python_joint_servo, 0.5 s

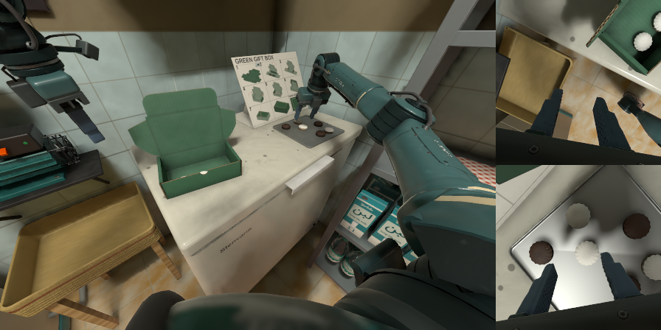R joints 92 50 -73 42 -106 85 9, 616 -541 70, 32 -10 -94, -31 -95 0, 57. L joints 121 25 -103 74 -67 92 -16, 542 131 180, 14 -5 -99, -88 -46 -10, 40. Torso joints 259. Base. Camera 107 -37 348, 70 -33 -63, -43 -90 0
right.servo_j([1.614, 0.867, -1.271, 0.729, -1.855, 1.476, 0.154])
right.gripper.move(0.057)
left.servo_j([2.115, 0.445, -1.795, 1.283, -1.176, 1.601, -0.278])
left.gripper.move(0.040)
torso.move(0.259)
base.move(0.000, 0.000, 0.000)

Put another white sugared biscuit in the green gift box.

right.servo_j([1.639, 0.794, -1.275, 0.547, -1.867, 1.446, 0.071])
